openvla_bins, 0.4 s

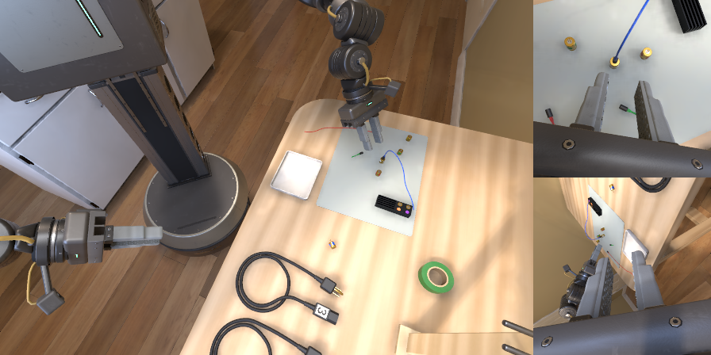R -195 101 467, 86 6 51, -47 50 73, 20. L 273 -91 697, 42 80 42, -80 55 -24, 28. Camera 636, -8 -50 -86

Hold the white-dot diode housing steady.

147 131 136 170 131 166 47 128 128 128 128 128 128 64
